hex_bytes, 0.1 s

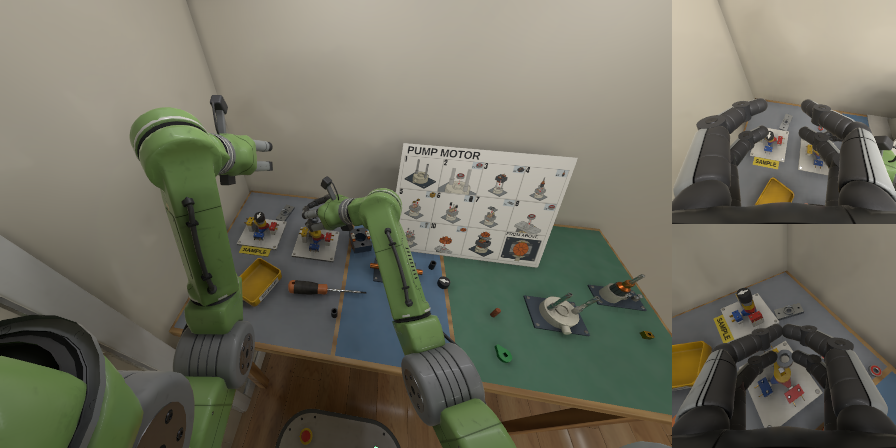R -67 511 500, -63 57 53, 65 0 76, 0, tips 18 -8 144, 18 6 143, -18 17 146, -18 -16 146. L -184 312 471, 0 57 82, 100 0 0, 37, tips 18 26 147, 18 -27 147, -18 -27 147, -18 27 147. Base. Camera 625, 0 74 67, 100 0 0

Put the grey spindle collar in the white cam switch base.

7C07F880C800800800FFF800800800800800800800800800800800800800800800800800800B54800800800800800800800800800800800800800800800
